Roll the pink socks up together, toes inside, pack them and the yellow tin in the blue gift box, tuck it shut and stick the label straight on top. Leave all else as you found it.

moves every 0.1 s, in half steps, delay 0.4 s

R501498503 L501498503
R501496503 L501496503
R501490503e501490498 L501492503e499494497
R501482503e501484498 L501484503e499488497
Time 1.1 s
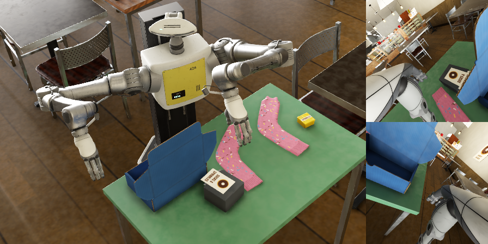C544 R386864570500600500541500409104t509490633i525612635m507613635r489613631e325844659 L528831574500600500459500591104t509510633i525388635m506387635r489387631e583799654

R501476503e501476498 L501476503e499478497
R501470503e501470498 L500470504e499472497
R501462503e501460498 L500462504e499464497
R501454503e500454500 L501456503e498460499
R501448503e501452498 L503450504e496456498
R501442503e502450496 L501444503e495454497
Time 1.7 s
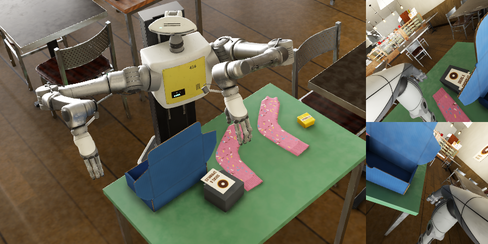C544 R386860570500600500541500409104t509490633i525612635m507613635r489613631e325840659 L528827574500600500459500591104t509510633i525388635m506387635r489387631e582795654

R501446503e502452496 L501444503e496454498
R501450503e502452496 L501450503e496456498
R501454503e501456498 L501454503e498458499
R501456503e501456498 L501458503e499460497
R501454503e501454498 L501454503e499458497
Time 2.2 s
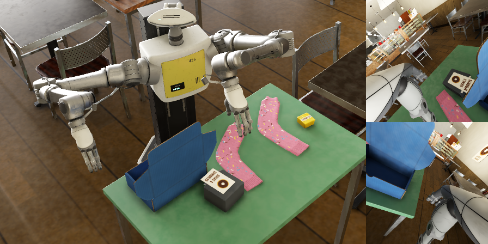C544 R386848570500600500541500409104t509490633i525612635m507613635r489613631e325828659 L528816574500600500459500591104t509510633i525388635m506387635r489387631e582783654

R501450503e501452498 L501452503e499456497
R501450503e501450498 L501450503e497454496
R501452503e501450498 L501452503e499456497
R501450503e501450498 L503452504e498454499
R501452503e501452498 L503454504e498456499
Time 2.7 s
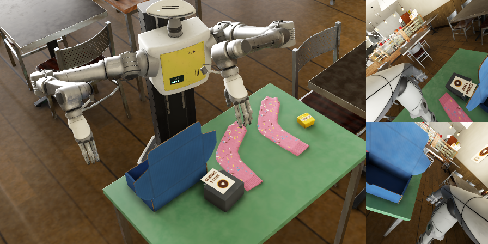C544 R386837570500600500541500409104t509490633i525612635m507613635r489613631e325817658 L528804574500600500459500591104t509510633i525388635m506387635r489387631e582772654

R503454504e501454498 L500456504e499458497
R503454504e501452498 L500452504e497458496
R501454503e501454498 L501454503e497458496
R500454504e501454498 L501454503e497458496
R500452504e501454498 L501454503e497456496
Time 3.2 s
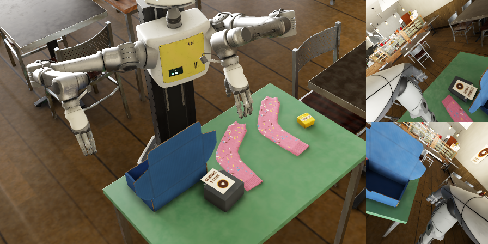C544 R386825570500600500541500409104t509490633i525612635m507613635r489613631e325805658 L529792574500600500459500591104t509510633i525388635m506387635r489387631e582760655

R501452503e501452498 L501454503e499456497
R501450503e501450498 L503452504e499454497
R501450503e501450498 L503452504e499454497
R501450503e501448498 L502448505e496454498
R501454503e501454498 L500454504e496458498
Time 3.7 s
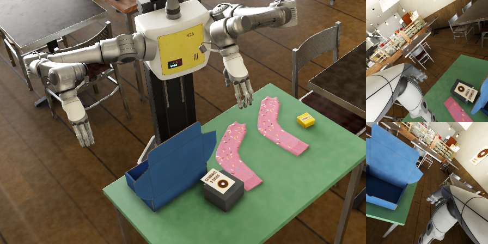C544 R386813570500600500541500409104t509490633i525612635m507613635r489613631e325794659 L528781574500600500459500591104t509510633i525388635m506387635r489387631e582748654

R501458503e501458498 L501458503e497462496
R503456504e501456498 L501456503e497460496
R503456504e501456498 L501458503e497460496
R502456505e501456498 L500458504e497460496
R500456504e501456498 L502458505e499460497
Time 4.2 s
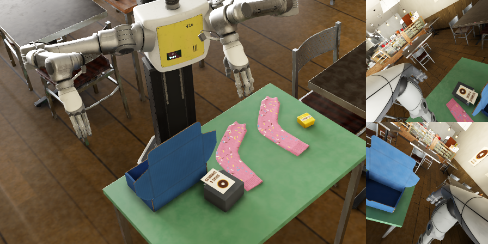C544 R386801570500600500541500409104t509490633i525612635m507613635r489613631e325782659 L528768574500600500459500591104t509510633i525388635m506387635r489387631e582737655

R501454503e501454498 L502454505e497458496
R501452503e502452496 L501452503e497458496
R501452503e501452498 L501452503e497458496
R501452503e501452498 L501454503e497458496
R501456503e501454498 L503456504e499458497
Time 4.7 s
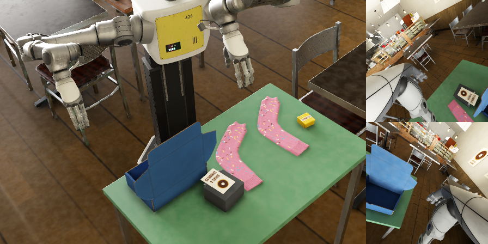C544 R386791570500600500541500409104t509490633i525612635m507613635r489613631e325771659 L528759574500600500459500591104t509510633i525388635m506387635r489387631e582726655

R502456505e501454498 L503456504e499458497
R502458505e500454500 L502458505e499460497
R501462503e500456500 L500464504e499462497
R501468503e500462500 L500470504e500468496
R501478503e501474498 L501478503e498478495
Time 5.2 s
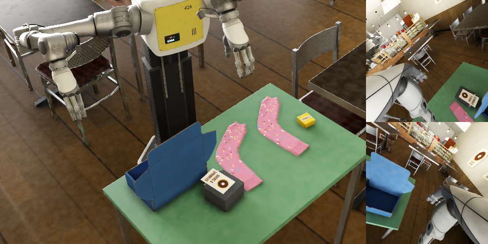C544 R386780570500600500541500409104t509490633i525612635m507613635r489613631e325760659 L528747574500600500459500591104t509510633i525388635m506387635r489387631e582715655

R501486503e502482496 L501486503
hold
hold
hold
R502496505 L502496505
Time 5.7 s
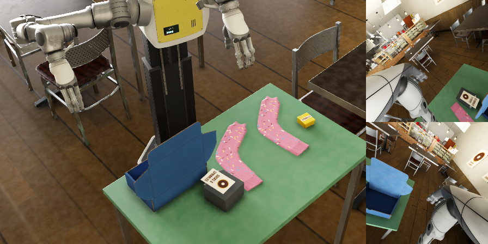C544 R386773570500600500541500409104t509490633i525612635m507613635r489613631e325752659 L528740574500600500459500591104t509510633i525388635m506387635r489387631e583707654

B498505500
B495518500
B490533500
B487543500
B487543501
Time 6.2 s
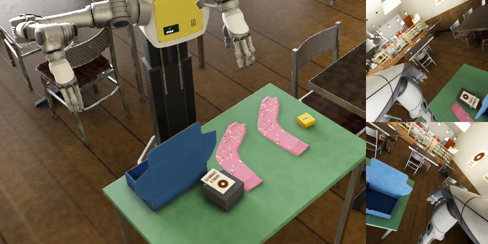C544 R387773570500600500541500409104t509490633i525612635m507613635r489613631e326752660 L529740574500600500459500591104t509510633i525388635m506387635r489387631e583707655

B490535501
B494519500
hold
hold
hold
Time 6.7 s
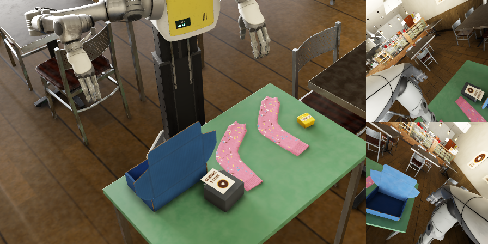C544 R404770585499600499541500409104t509490633i525612635m507613635r489613631e340752672 L547739590499600500459500591104t509510633i525388635m506387635r489387631e598707668

hold
hold
hold
hold
hold
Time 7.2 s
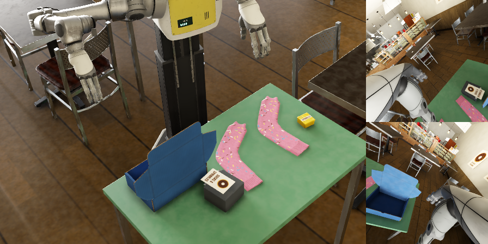C544 R402773583500600500541500409104t509490633i525612635m507613635r489613631e341752673 L544740587500600500459500591104t509510633i525388635m506387635r489387631e598707668

hold
hold
hold
L504500506498500504500
L492508503499498511500
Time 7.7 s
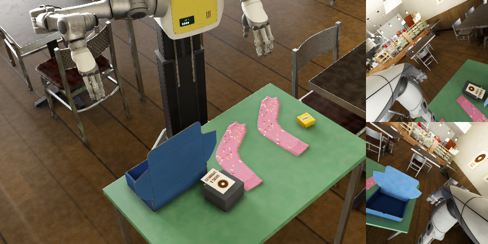C544 R402772583500600500541500409104t509490633i525612635m507613635r489613631e341752673 L544740588500600500459500591104t509510633i525388635m506387635r489387631e599707668

L478518496498496519500e500514491
L467524491499494526500e501520489
L456528490499492535500e504524491
L446532492498488546500e508534488
L439534493500484555500e510542487
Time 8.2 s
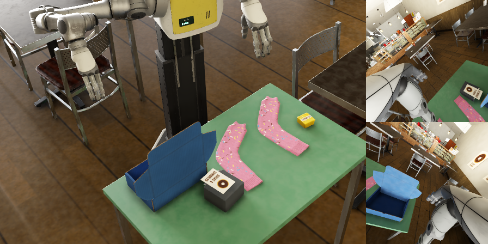C544 R403772584500600500541500409104t509490633i525612635m507613635r489613631e341752673 L542741588493600499458498591104t509510633i525388635m506387635r489387631e599709668

L433532493503480563500e510548487
L426530492508474572500e512554488
L422524492513468581500e511560485
L419516493521464592500e513568486
L425508491528458600500e514574489
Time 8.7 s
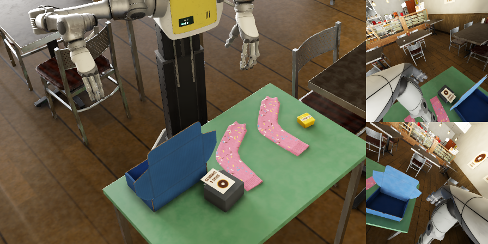C544 R403772584500600500541500409104t509490633i525612635m507613635r489613631e341752673 L526749584454589497452478585104t509510633i525388635m506387635r489387631e601717665

L437500488536454606500e513580491
L453492482547450611500e515582496
L472488476558446616500e512588497
L491488467566444622500e511592501
L510490456576442631500e506604501
